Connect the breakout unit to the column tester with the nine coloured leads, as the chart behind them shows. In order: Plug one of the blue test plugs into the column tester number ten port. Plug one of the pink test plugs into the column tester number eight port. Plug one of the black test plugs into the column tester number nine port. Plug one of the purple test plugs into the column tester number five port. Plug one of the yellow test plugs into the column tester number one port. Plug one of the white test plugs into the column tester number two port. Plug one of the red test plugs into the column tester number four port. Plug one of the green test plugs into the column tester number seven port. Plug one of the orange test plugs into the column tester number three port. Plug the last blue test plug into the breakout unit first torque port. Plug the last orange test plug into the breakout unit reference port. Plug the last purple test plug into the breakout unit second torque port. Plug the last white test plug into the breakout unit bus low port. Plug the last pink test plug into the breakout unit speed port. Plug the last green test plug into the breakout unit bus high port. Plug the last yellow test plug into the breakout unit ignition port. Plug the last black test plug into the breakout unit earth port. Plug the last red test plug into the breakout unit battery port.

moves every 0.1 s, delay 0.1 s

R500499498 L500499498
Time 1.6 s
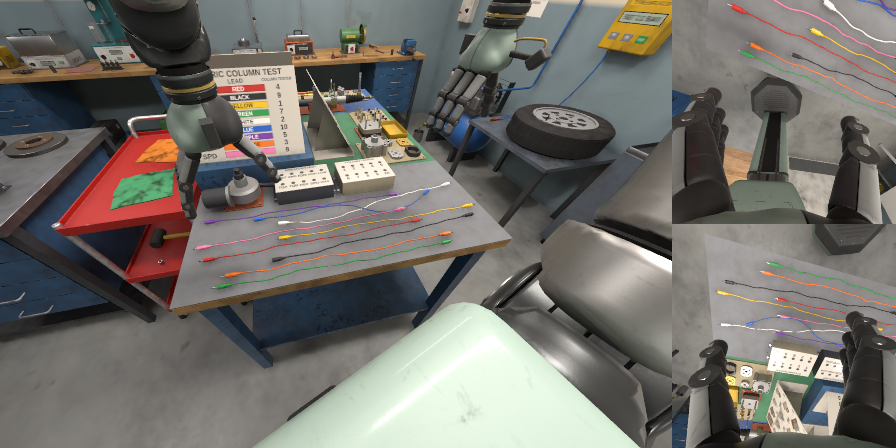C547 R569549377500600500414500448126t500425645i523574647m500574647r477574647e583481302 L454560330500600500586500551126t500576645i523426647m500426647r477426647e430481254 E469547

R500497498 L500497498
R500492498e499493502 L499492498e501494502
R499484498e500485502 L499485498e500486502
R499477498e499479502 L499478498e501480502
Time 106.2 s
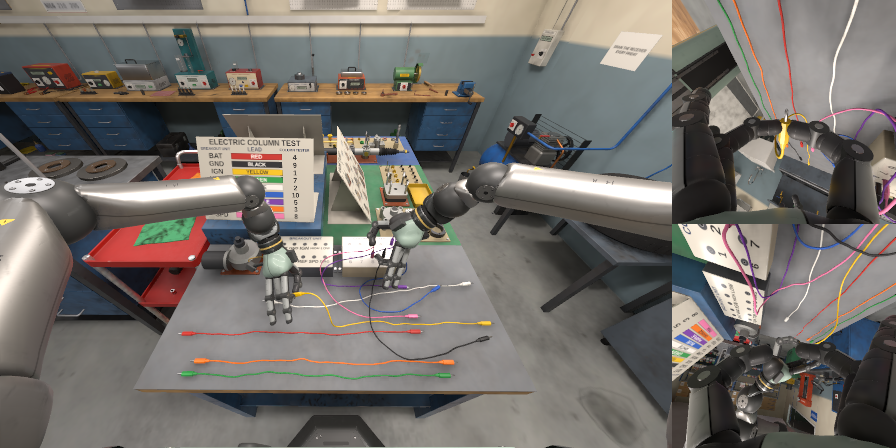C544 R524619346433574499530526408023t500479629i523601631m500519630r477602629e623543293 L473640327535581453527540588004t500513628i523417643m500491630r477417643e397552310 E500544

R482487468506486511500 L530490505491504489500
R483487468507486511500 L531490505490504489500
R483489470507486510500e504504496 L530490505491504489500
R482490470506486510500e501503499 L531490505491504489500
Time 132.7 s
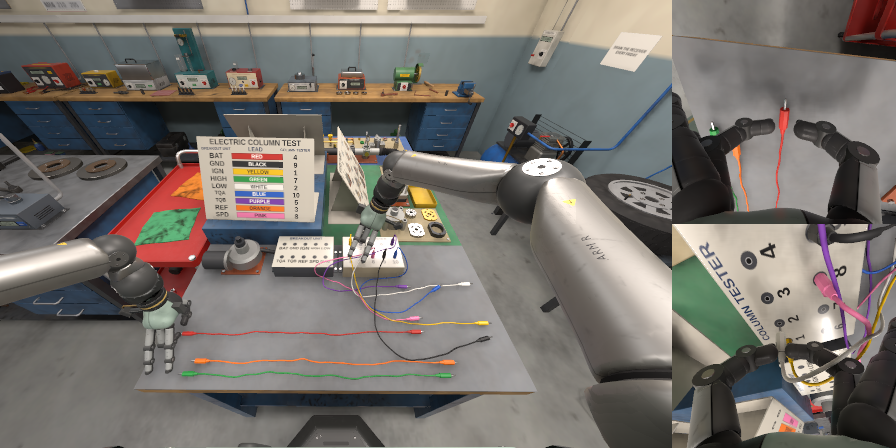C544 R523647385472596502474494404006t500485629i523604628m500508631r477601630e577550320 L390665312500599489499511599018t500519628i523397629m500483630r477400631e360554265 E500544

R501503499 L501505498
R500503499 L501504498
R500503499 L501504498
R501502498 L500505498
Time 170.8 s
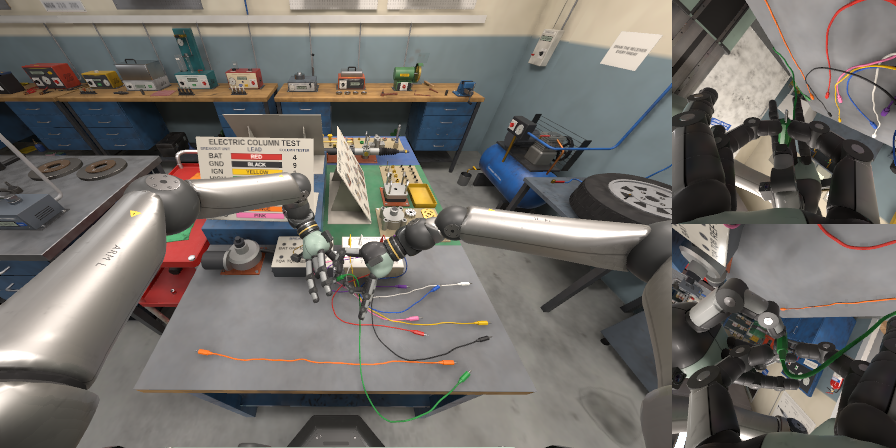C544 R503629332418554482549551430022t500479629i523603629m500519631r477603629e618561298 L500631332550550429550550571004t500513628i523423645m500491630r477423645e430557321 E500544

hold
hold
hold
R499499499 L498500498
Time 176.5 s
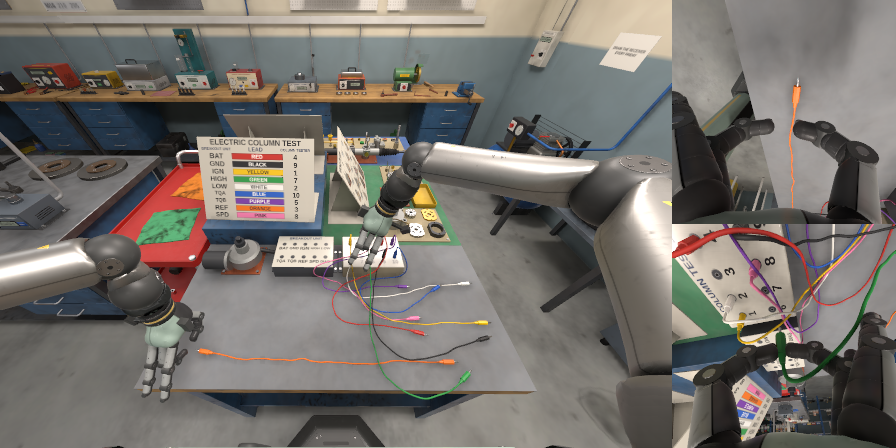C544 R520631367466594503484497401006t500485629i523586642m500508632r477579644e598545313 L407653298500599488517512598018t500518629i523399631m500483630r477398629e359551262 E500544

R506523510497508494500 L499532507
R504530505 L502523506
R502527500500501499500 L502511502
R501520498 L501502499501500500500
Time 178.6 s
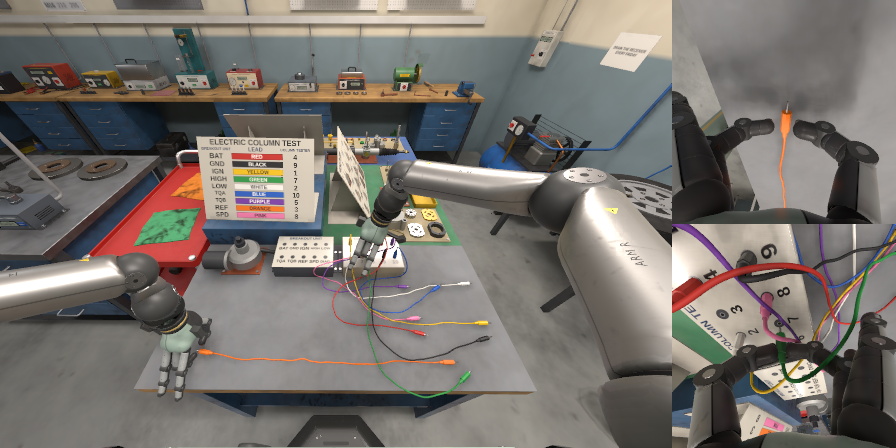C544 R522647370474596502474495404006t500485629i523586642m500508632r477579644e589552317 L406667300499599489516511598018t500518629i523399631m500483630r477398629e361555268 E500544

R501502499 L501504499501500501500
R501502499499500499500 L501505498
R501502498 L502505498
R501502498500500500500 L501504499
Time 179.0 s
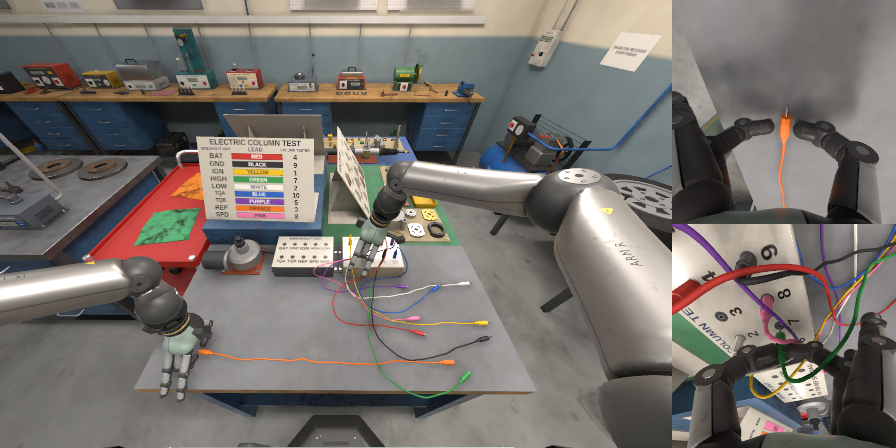C544 R522649370474597501474494404006t500485629i523586642m500508632r477579644e588552317 L406669300498599490516511598018t500518629i523399631m500483630r477398629e361556268 E500544

R501502499 L501504500
R501502499 L501504499
R501503499e496499502 L501503499
R501504499
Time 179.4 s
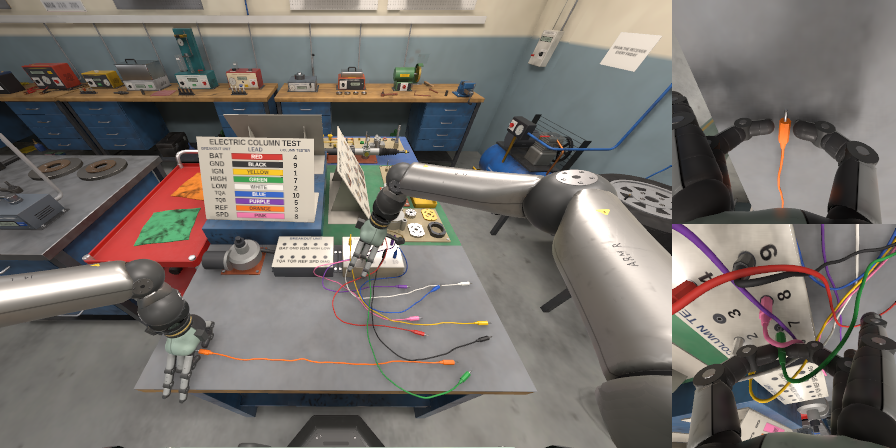C544 R522650370474597501474494404006t500485629i523586642m500508632r477579644e588553317 L406671300498599490516510598018t500518628i523399631m500483630r477398629e361557269 E500544

R501505498
R501507498 Lt500501501
R502508499
R501507499 Lt500501502
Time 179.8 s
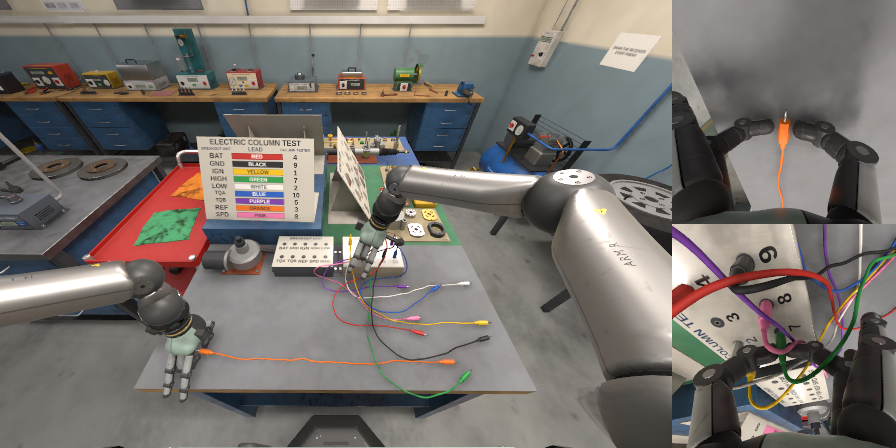C544 R522651371474597501474494404006t500485629i523586642m500509631r477579644e587553318 L406671301498599490516510598018t500518628i523399631m500483630r477398629e361557270 E500544

R501509498
R502510498
R501500500500500500500 L501499500t500501502
R501499499
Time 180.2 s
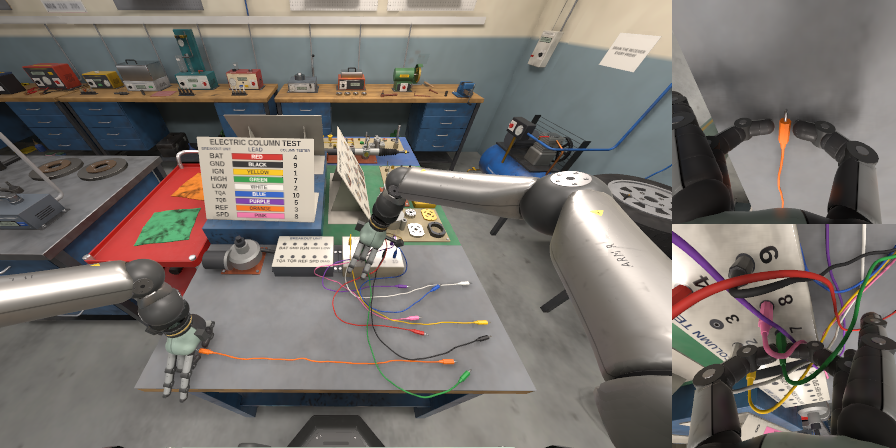C544 R522652371474597501474495404006t500486628i523586642m500509631r477579644e587554319 L406671301498600490516510598018t500518629i523399631m500483630r477398629e361557270 E500544

hold
Lt500502502
Lt500503502
hold
Lt500503501
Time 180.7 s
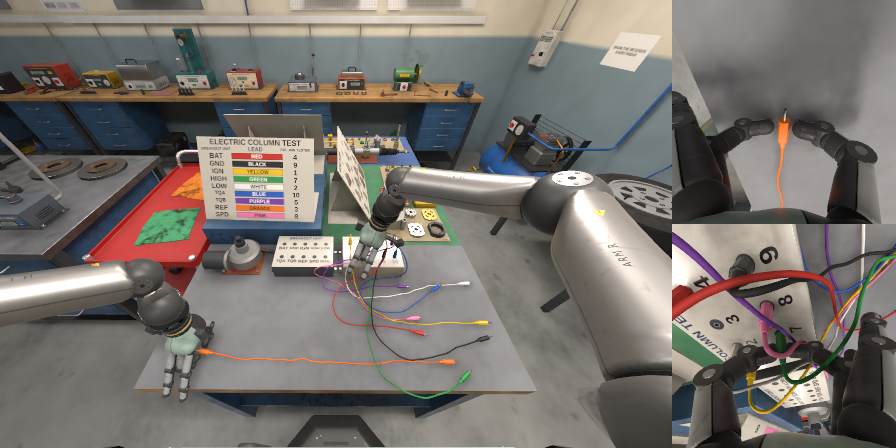C544 R522652371474597501474494404006t500486629i523586642m500509632r477579644e587553318 L406671301498599490516510598018t500518629i523399631m500483630r477398629e361557269 E500544

R501502498
R501507498
R501510498
R501513499
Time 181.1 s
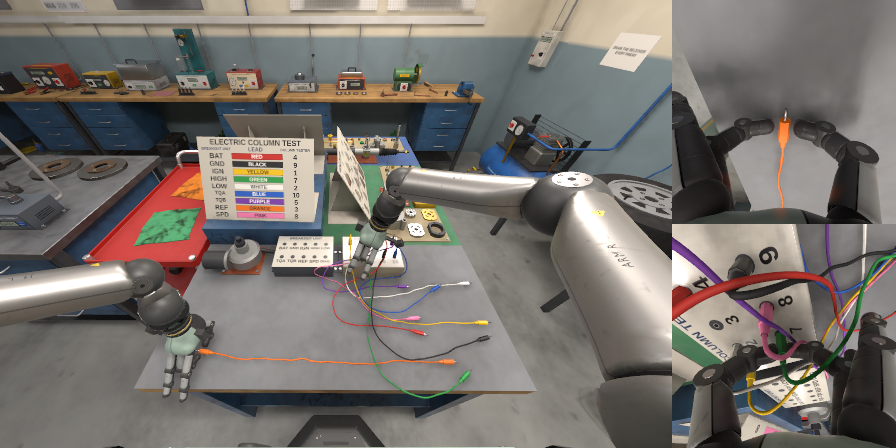C544 R522653371474596502474495404006t500486629i523586642m500509632r477579644e588554318 L406671301498599490516510598019t500519629i523399631m500483630r477398629e361557270 E500544

R501508499
R501501498
R501499498
R501499498 Lt500501501
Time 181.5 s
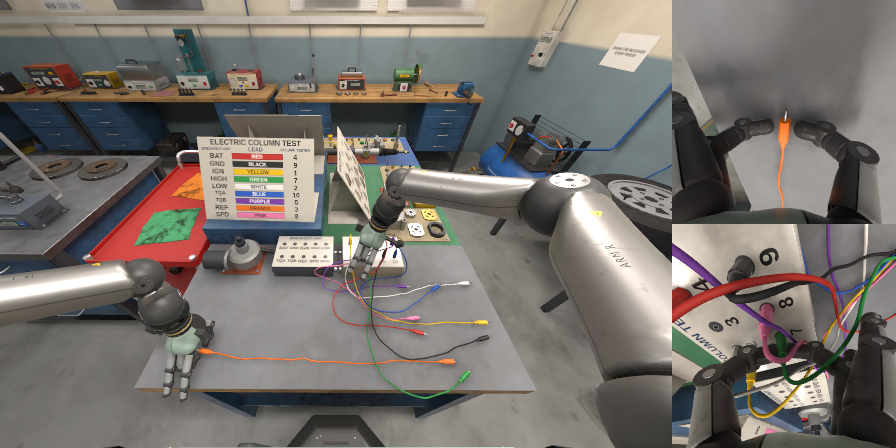C544 R522653371474597502474495404006t500486628i523586642m500509631r477579644e587554318 L406671301498599490516510598019t500519629i523399631m500483630r477398629e362557270 E500544

hold
hold
Rt500518488i500501499 Lt500499501i500498498m500501501
R501499498500501500500t500512492i500505496m500480485r500507497 L500500499500501500500t500495500m500504500
Rt500501498i500512491m500497495r500517490 Lm500505500
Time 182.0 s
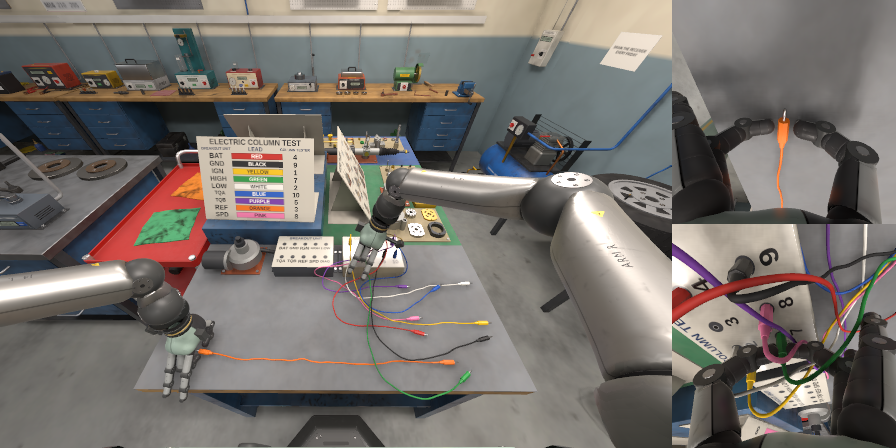C544 R522653370474597501474494404006t500486628i523586642m500509631r477579644e588554318 L407671301498599490516510598018t500519629i523399631m500483631r477398629e361557269 E500544

Rt500494501i500514489m500509499r500518489 Lt500496500i500498498m500505500
R501498498t500493502i500512491m500511500r500513491 L501500498t500497500m500505500
R500496498t500493501m500511500r500510492 Lt500497500m500505500
R494496500t500496500m500505500 Lt500499499m500504498
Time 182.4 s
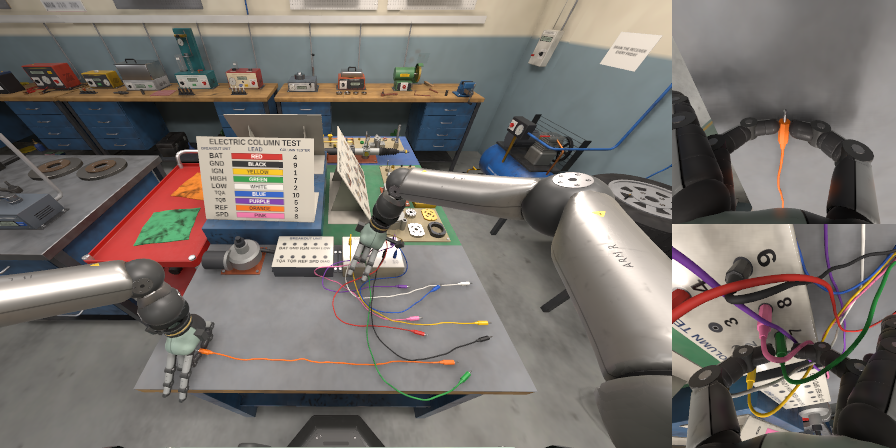C544 R522653370474597502473494404018t500481629i523601630m500517630r477597634e588554317 L406671301498599490517510598008t500514629i523400631m500488631r477398629e361557269 E500544

R489495502t500499499m500501500 L501498499t500493495i500501500m500514491r500504503
R488487500500498501500 L501493499t500487490i500503503m500523482r500506505
R490476496502496503500t500501500 L501484499499500499500t500485489i500505504m500524481r500506505
R494464488503494504500 L501471499497500497500t500483489i500505504m500525481r500506505
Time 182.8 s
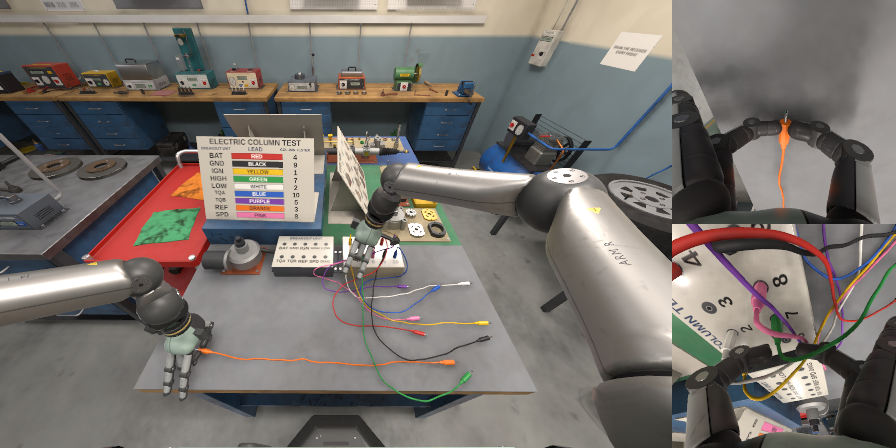C544 R518648370473596501475494403023t500479628i523603629m500519630r477602629e585553318 L407669300498599489517511598005t500513627i523403634m500491629r477402632e361557269 E500544

R497457482504492506500 L504459500496501496500t500484490i500506504r500506505
R498461478506489508500 L514455504494502494500i500505504r500507504
R499473476506487510500e531491485 L526461508491502492500i500504503r500507504
R499481476506486511500 L538471514490502491500i500504503r500507504
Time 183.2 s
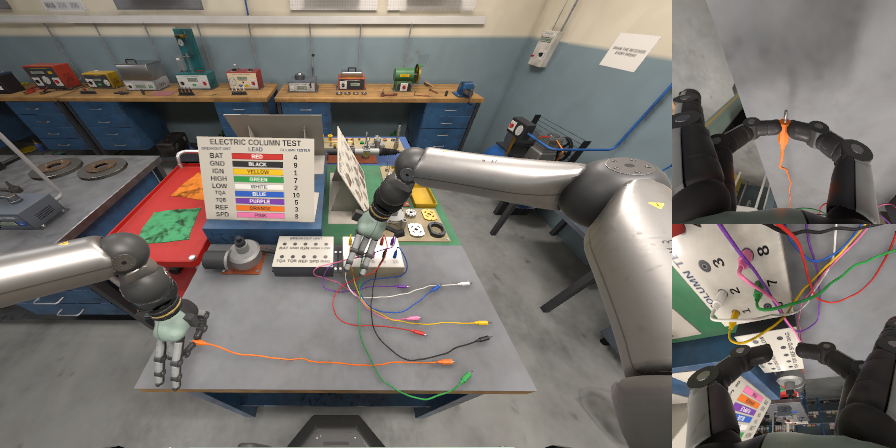C544 R516634365465594504486499401022t500479629i523603629m500519630r477602629e596546315 L409655301504599484519515597004t500512628i523409639m500490630r477408637e360553266 E500544

R500485477506486511500 L546482516490502490500i500502501r500507504e521491541
R499488476506486511500 L549488516489502490500e524494544
R499487476506486511500 L549489516490502491500i500499499r500506503e527496543
R499487475507486510500 L549489515490501491500r500506503
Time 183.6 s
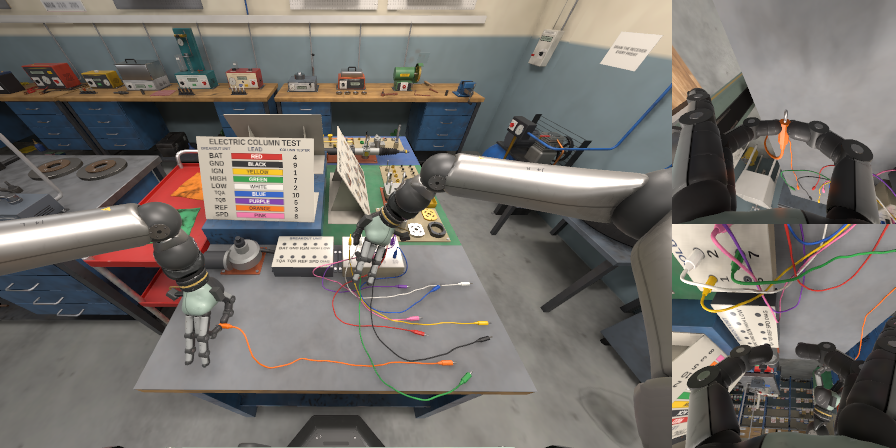C544 R514626353448585504509509401022t500479629i523603629m500519630r477602629e608546306 L430645309519593467525528593004t500512628i523415643m500490630r477417642e367549281 E500544

R499487475507486510500 L549489515491501490500
R498487475506486511500 L549490515491502490500
R499487476506486511500 L548491515490502490500
R499487476506486511500 L549490517490501490500
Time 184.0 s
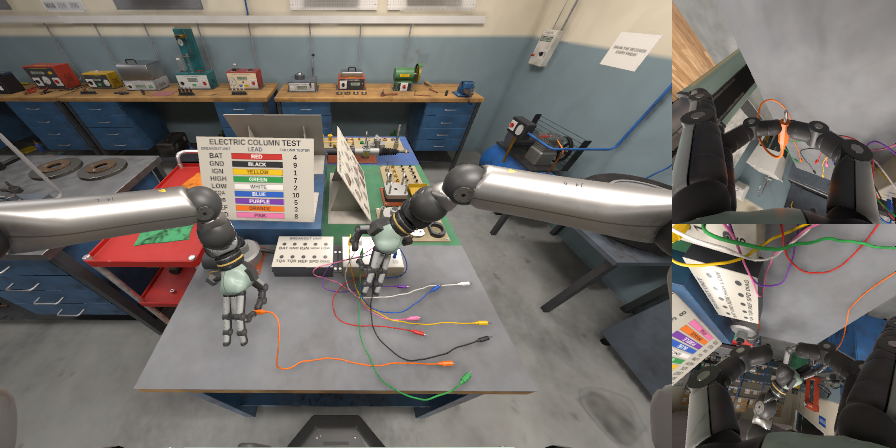C544 R513620343435576500526522406022t500479629i523603629m500519630r477602629e618548299 L451641316530584454531537588004t500512628i523416643m500490630r477422645e380550297 E500544

R499488476506486511500 L549490516491501490500
R498487476507486511500 L549490515491502490500
R498487476507486511500 L548491515491502490500
R497488476506486510500 L548491515491501490500e547505523
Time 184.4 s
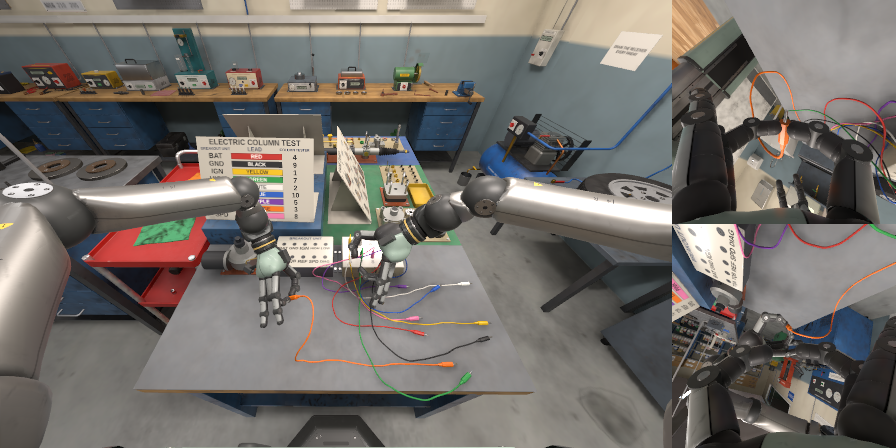C544 R512614333425566493540537416022t500479629i523603629m500519630r477602629e625551292 L472636323540571442539544581004t500512628i523416643m500490630r477422645e396553309 E500544

R496490478506487510500 L548491516491501490500e551505523
R494498486505489508500 L545491515491501491500
R493508493503492506500 L541492512492501492500
R489520503502496504500e489508512 L531493509494501493500
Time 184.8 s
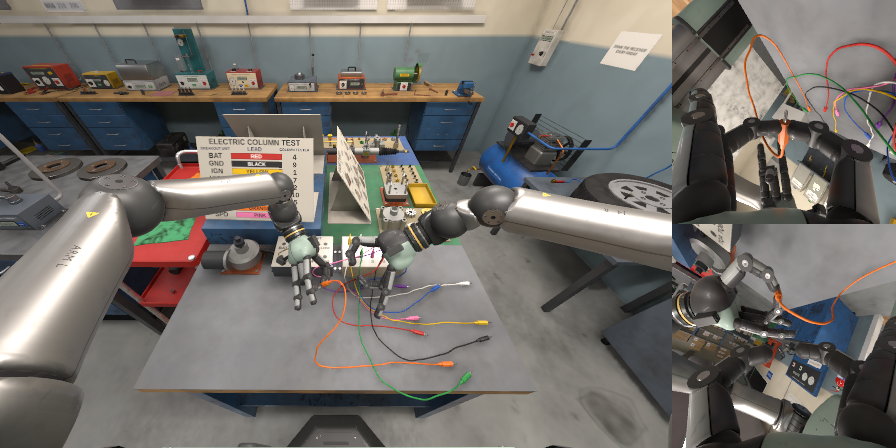C544 R510612326419556484548549427022t500479629i523603629m500519630r477602629e627553289 L493632330548556432547549574004t500512628i523416643m500490630r477422645e417555319 E500544

R487527510 L517496505497501496500
R486529511500499500500 L507498502499500498500
R487526510
R490520508
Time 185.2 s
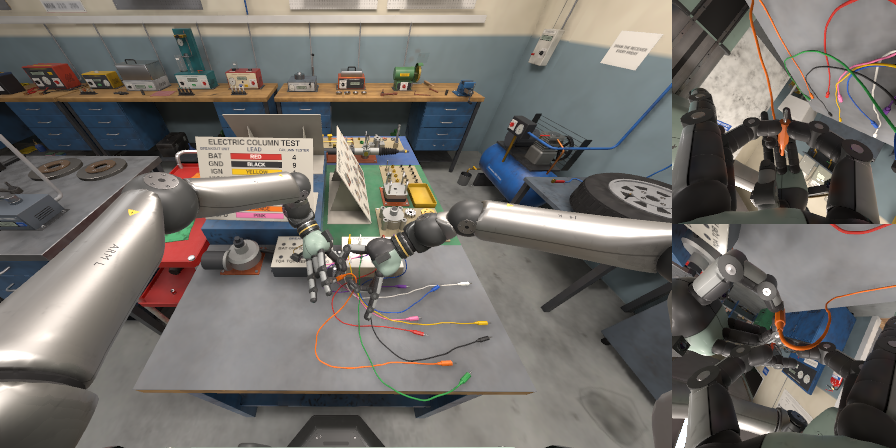C544 R505624330418554482549551429022t500479629i523603629m500519630r477602629e622557294 L500631332550550429550550571004t500512628i523416643m500490630r477422645e429556321 E500544

R494513505
R497507502
hold
hold
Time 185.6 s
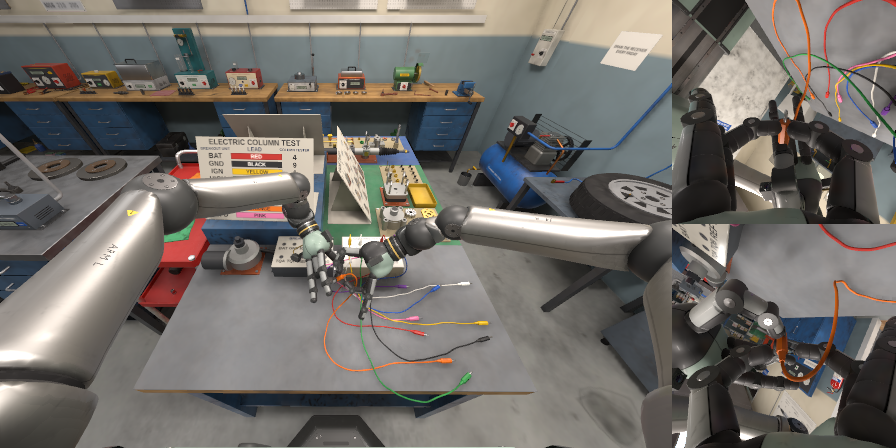C544 R503629332418554482549551429022t500479629i523603629m500519630r477602629e618560298 L500631332550550430550550571004t500512628i523416643m500490630r477422645e429556321 E500544

hold
hold
L499499498
R498500499 L498499497
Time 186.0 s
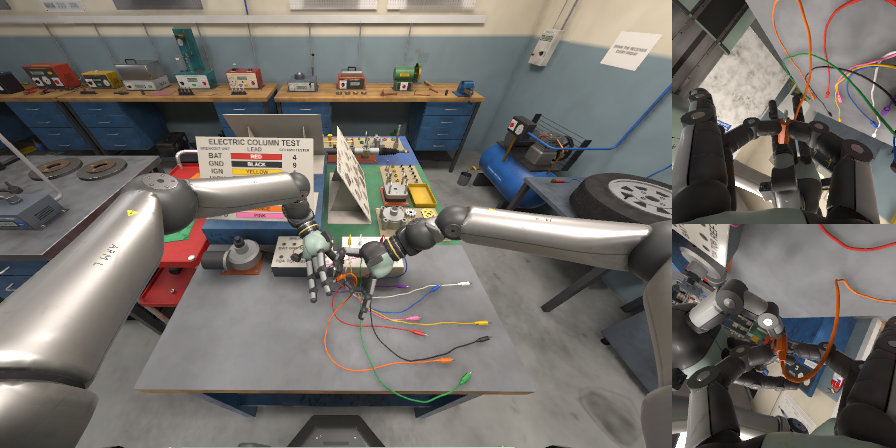C544 R503629332418555482549551429022t500479629i523603629m500519630r477602629e618560298 L500631332550550430550550571004t500512628i523416643m500490630r477422645e429556321 E500544

L497499497
R498499499
hold
hold
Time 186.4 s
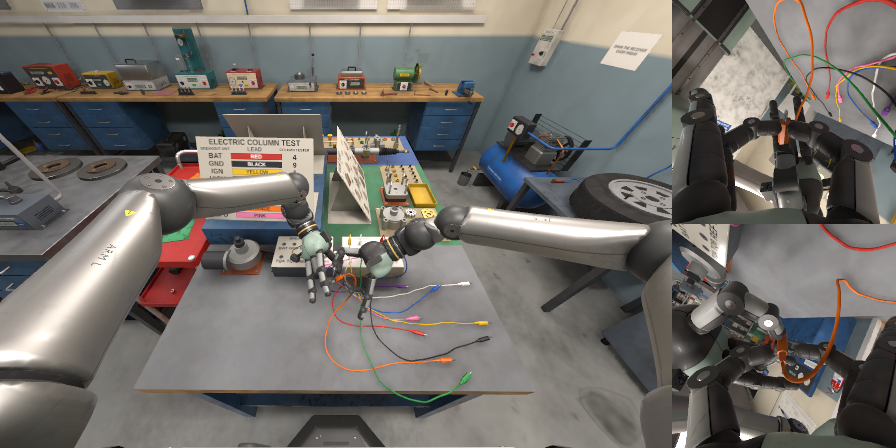C544 R502629332418555482549551429022t500479629i523603629m500519630r477602629e618560298 L499631332550550430550550571004t500512628i523416643m500490630r477422645e428556321 E500544

hold
R499500498t500503500m500497500
R499501497t500504500m500495500
Rt500504500
R499499498t500504500m500495500
Rt500498500m500495500
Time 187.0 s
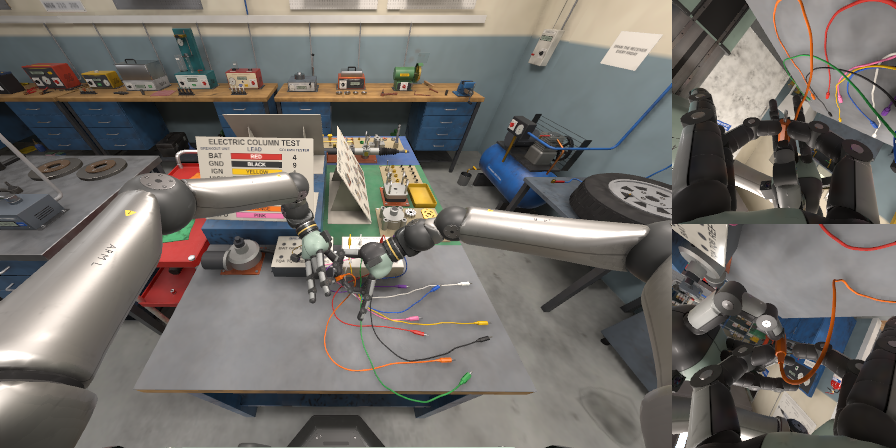C544 R502629332418555482549551429017t500482629i523603629m500516630r477602629e618561298 L499631332550550430550550571004t500512628i523416643m500490630r477422645e428556321 E500544

Rm500495500
Rm500495500
Rm500495500
Rm500495500
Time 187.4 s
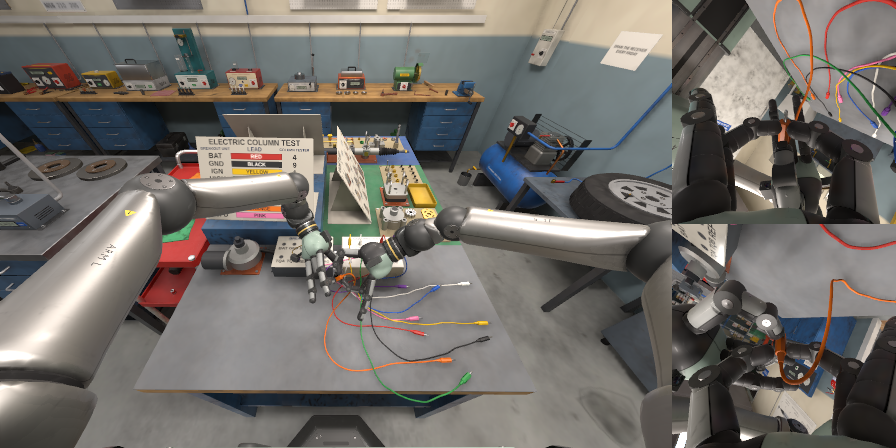C544 R502629332418555482549551429011t500481629i523603629m500510631r477602629e618561298 L499631332550550430550550571004t500512628i523416643m500490630r477422645e428556321 E500544

Rt500504499m500497498
Rt500512495i500497502m500487491r500496503
Rt500518491i500494505m500478483r500494505
Rt500519488i500494505m500474479r500494505
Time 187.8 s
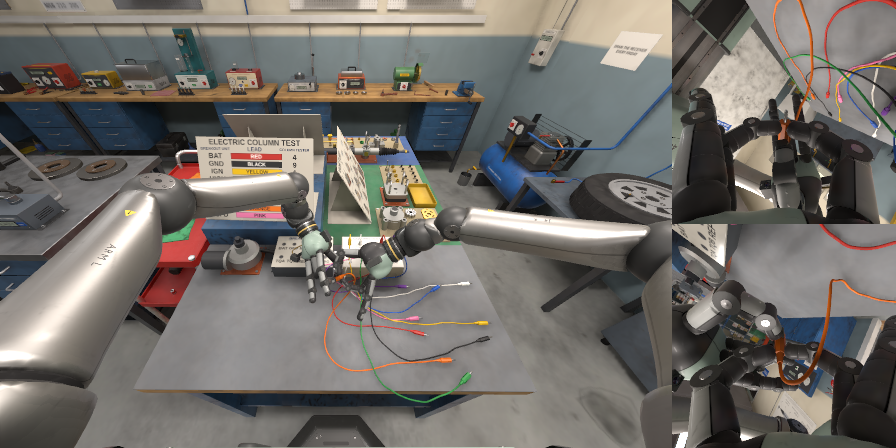C544 R502629332418555482549551429007t500483628i523600631m500508630r477600631e618561298 L499631332550550430550550571004t500512628i523416643m500490630r477422645e428556321 E500544

Rt500518489i500494505r500494505
Ri500494505r500493505
Rt500518488i500493505m500473478r500493504
Ri500493504m500472478r500493504
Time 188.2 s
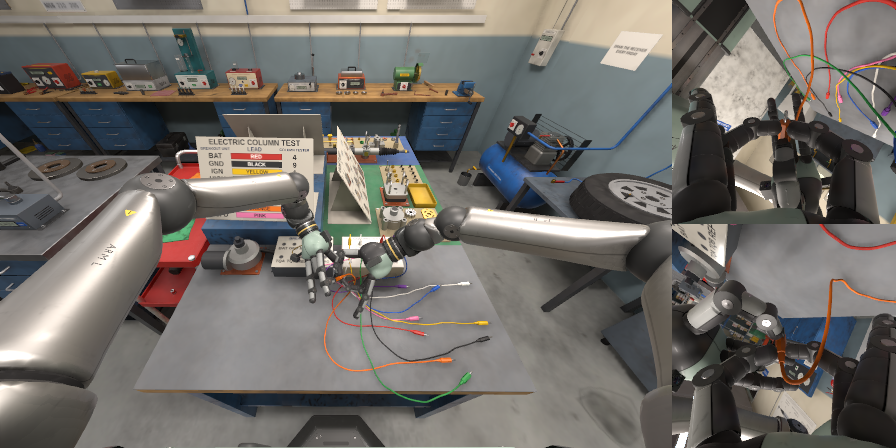C544 R502629332418555482549551429006t500485629i523594637m500508631r477592637e618561298 L499631332550551430550550571004t500512628i523416643m500490630r477422645e428556321 E500544

Rt500518488i500496503r500493504
Ri500508494r500507496
Ri500513490r500514490
Ri500507494r500514489
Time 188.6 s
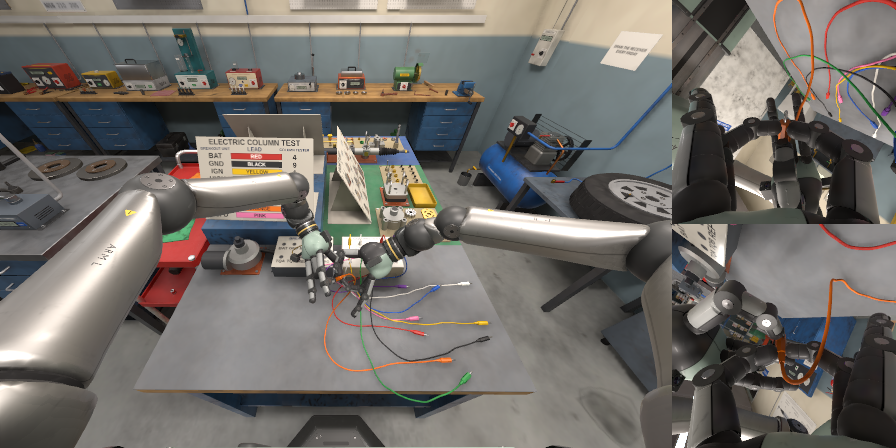C544 R502629332418555482549551429006t500485629i523593637m500508631r477591638e618561298 L499631332550551430550550571004t500512628i523416643m500490630r477422645e428556321 E500544

Ri500506495r500510492
Ri500506495r500505496
hold
Ri500506495
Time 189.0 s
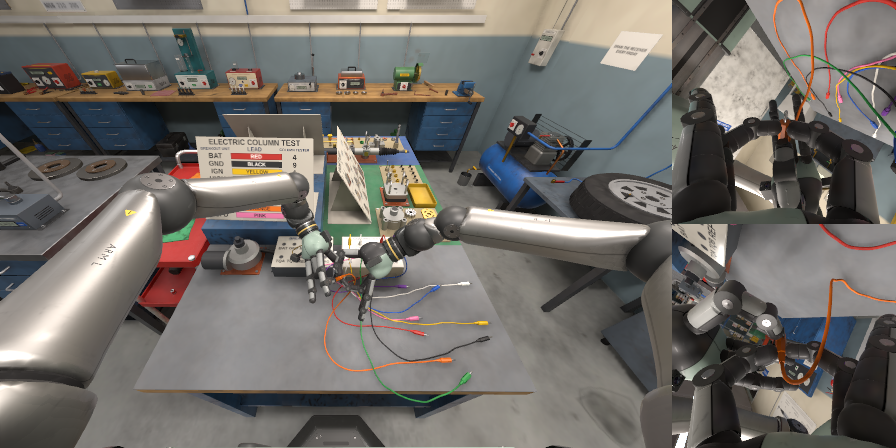C544 R502629332418555482549551429006t500485629i523598633m500508631r477604628e618561298 L499631332550551430550550571004t500512628i523416643m500490630r477422645e428556321 E500544

hold
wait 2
Lt500492495i500498499m500515491
L500500498500500499500t500500499i500499500m500501500
Lt500501500m500500501
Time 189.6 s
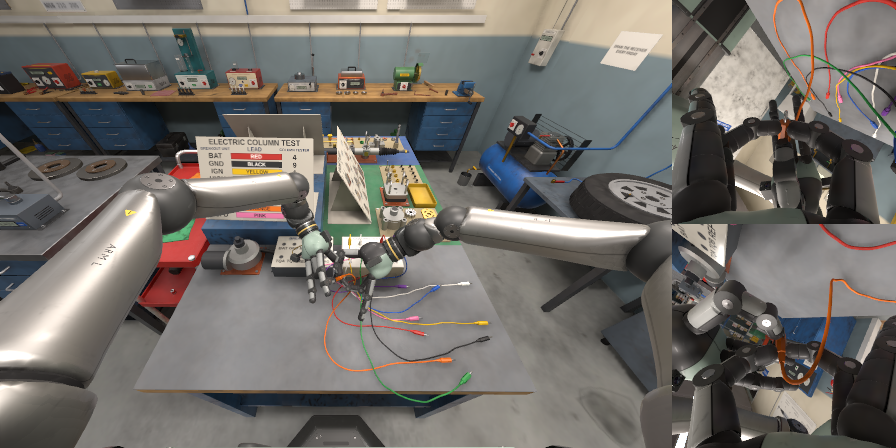C544 R502629332418555482549551429006t500485629i523602630m500508631r477603628e618561298 L499631332550551430550550571004t500512628i523416643m500490630r477422645e428556321 E500544

Lm500499500
Lt500501500i500501500
L498500498t500501500i500499500m500499500r500498499
L493501501t500505500i500497498m500495500r500494497
R499499500500501500500 L487503504t500509501i500489493m500491500r500485492
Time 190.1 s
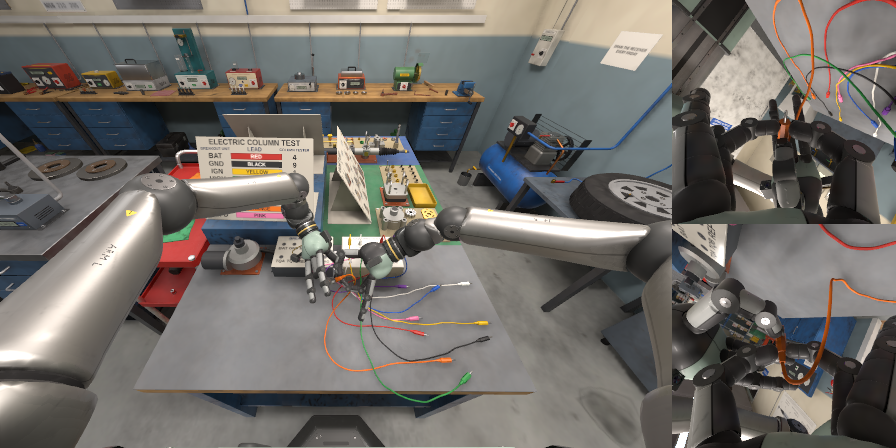C544 R502629332418555482549551429006t500485629i523602630m500509631r477603628e618561298 L499631332550550430550549571009t500514628i523416643m500488630r477422645e428556321 E500544

R501500502499502499500 L481503506502500499500t500507501i500489492r500483490
R504500506498504497500 L478501506505500497500t500503501i500487490m500496500r500485490
R508499514497508494500 L483496501509500495500r500490492
R510499520495512491500 L490490495513500492500i500492493m500501500r500493494
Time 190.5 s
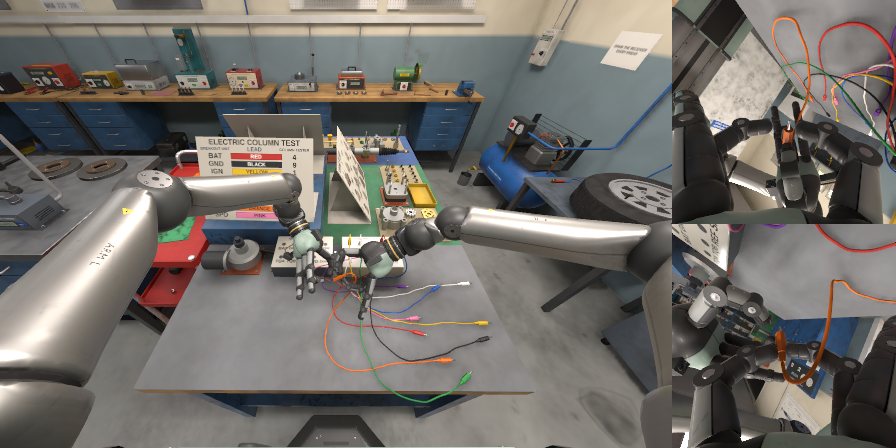C544 R503629333418556484548549427006t500485629i523602630m500509631r477603628e618560298 L492632335551551431551546572023t500521628i523406636m500480630r477405635e425555320 E500544

R512499523493514489500 L495486492515500491500i500493494
R513499524493514489500 L497484492516499491500i500496496
R514500526493514489500 L498483492516499490500i500496496
R514500526493514489500 L498484492516499490500i500498498
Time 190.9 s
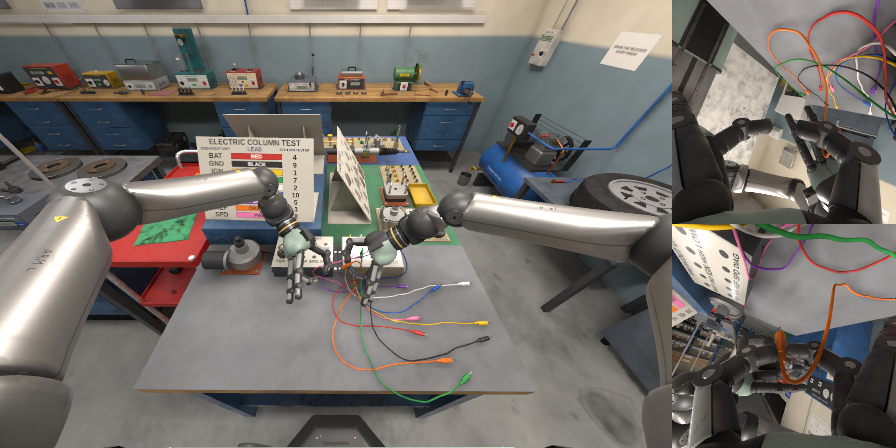C544 R508630342424565492540537416006t500485629i523602630m500509631r477603628e618557299 L490629333557557441555527579022t500521629i523400631m500481630r477399630e406556314 E500544

R514500525493514489500 L498485491516500490500
R514499525494514489500 L498484491516500490500
R514499525494515489500e485487512 L498484491516499489500
R513499525493515489500e481486514 L498485491516499490500
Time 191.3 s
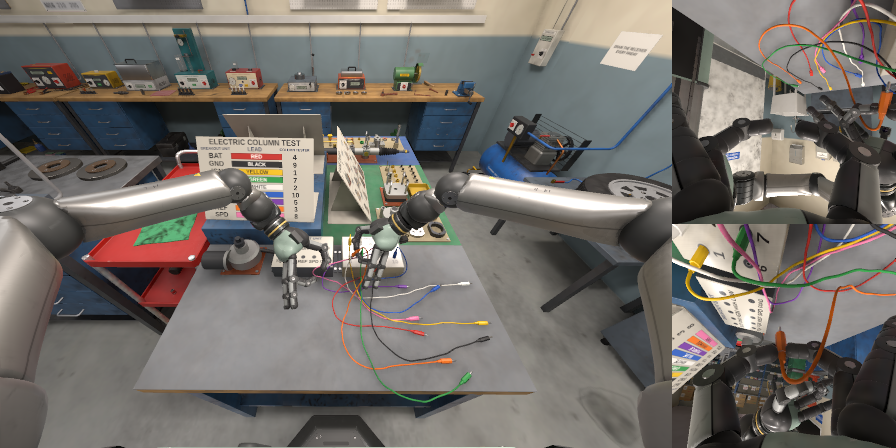C544 R515630355436577500524520405006t500485629i523602630m500509631r477603628e613553303 L489621330567561458557495582022t500521629i523397629m500481630r477398630e390557305 E500544

R513500525493514489500 L498485491516500490500
R514500526493514489500 L498486491515500490500
R514500526493514489500 L499486492515499490500
R514500526494514489500 L499487492514499491500
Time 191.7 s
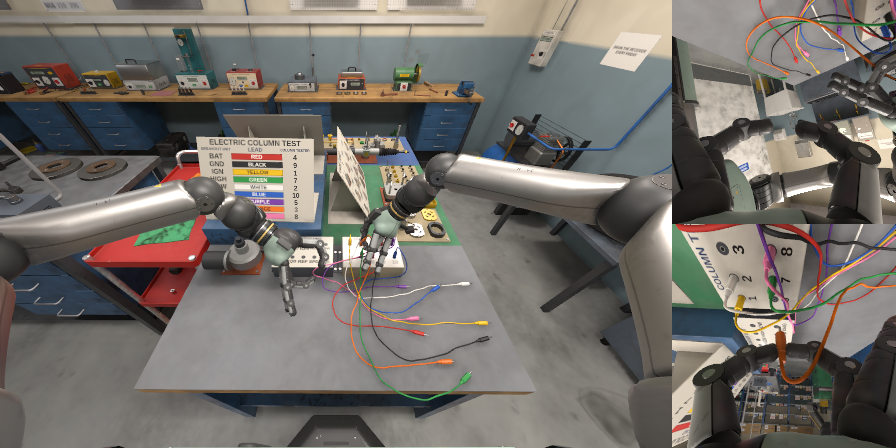C544 R522631367450586504505507400006t500485629i523602630m500509631r477603628e606548309 L489616328576559473554467578022t500521629i523397629m500481630r477398630e378558295 E500544

R514500526494515488500 L499490493510500493500
R514502526493515489500 L499493495506500496500
R512508523494513490500 L500497498503500498500
R510516518496510492500
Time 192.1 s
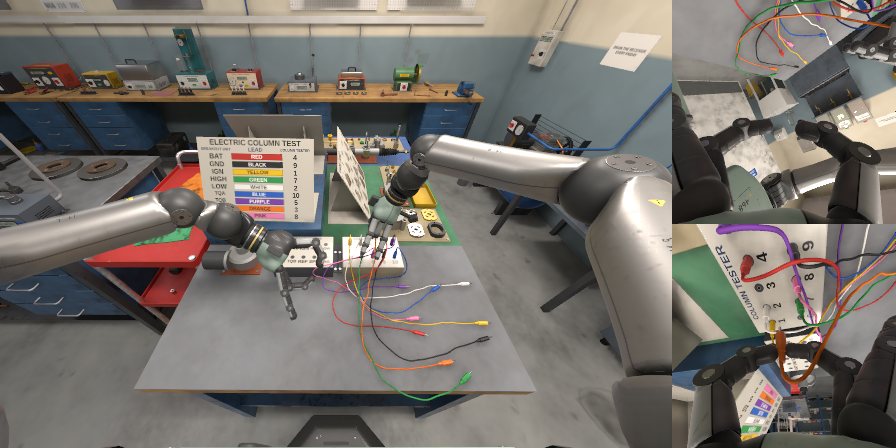C544 R528632379465594503484497401006t500485629i523602630m500509631r477603628e593545315 L489611326582555482549450572022t500521629i523397629m500481630r477398630e372559288 E500544

R506524511498506495500
R503529503499502498500
R502525499
R502518499
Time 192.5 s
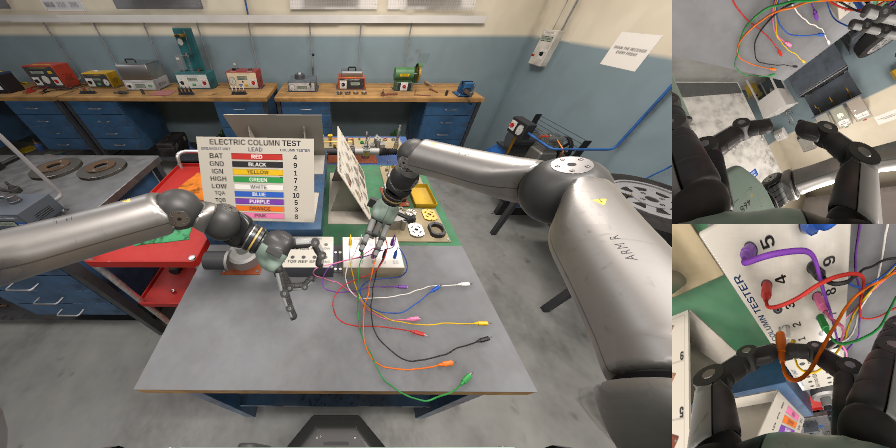C544 R531640384473596501474494404006t500485629i523602630m500509631r477603628e583549318 L489612325582554483549449571022t500521629i523397629m500481630r477398630e372559287 E500544

R501509498
hold
R500500499
hold
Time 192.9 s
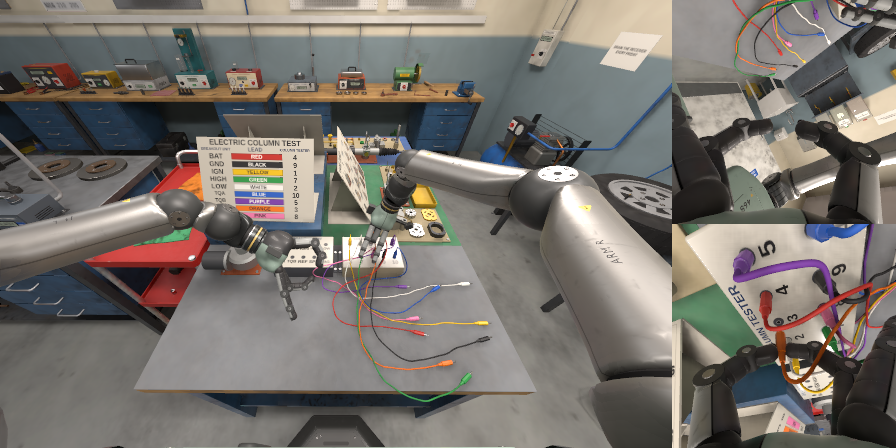C544 R531647384473596501474494404006t500485629i523602630m500509631r477603628e582552319 L489611325582554482549449571022t500521629i523397629m500481630r477398630e372559287 E500544

hold
hold
hold
R502498498 L502499499
hold
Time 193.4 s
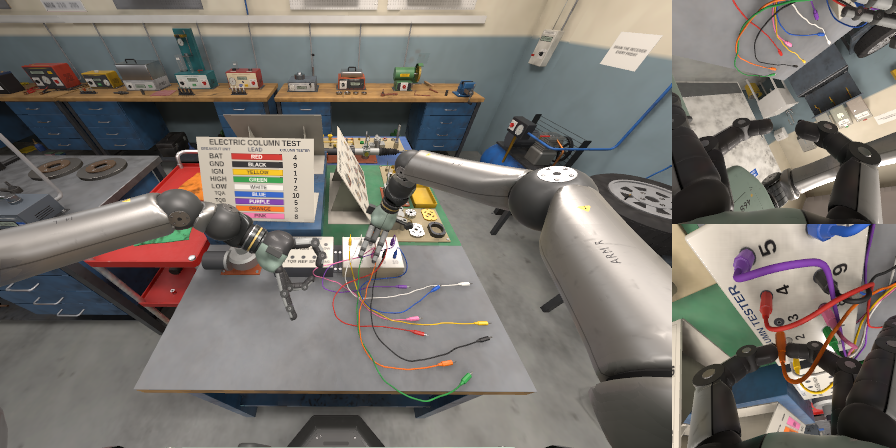C544 R531647385473596502474494404006t500485629i523602630m500509631r477603628e582552319 L489612325582554482549449571022t500521629i523397629m500481630r477398630e372559287 E500544

L502499499
R501499498
hold
hold
R501500499
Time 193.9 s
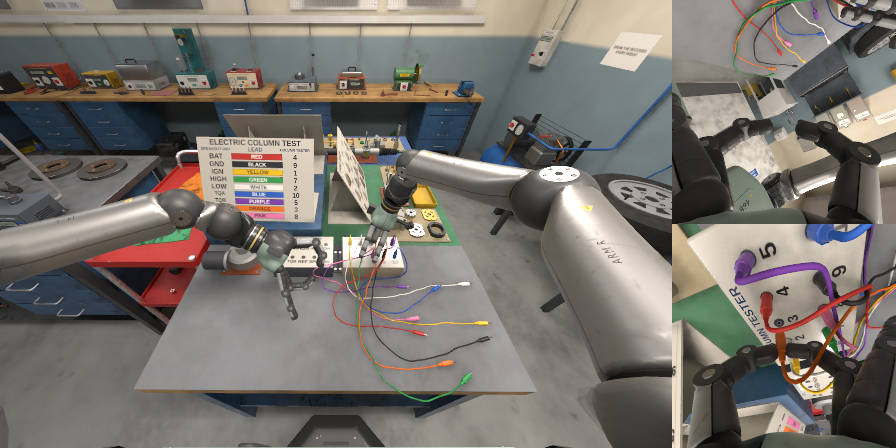C544 R532647384473596502474494404006t500485629i523602630m500509631r477603628e583552319 L489611326582554482549449571022t500521629i523397629m500481630r477398630e372559287 E500544

R501503499
R501505498
R501505498
R501505499
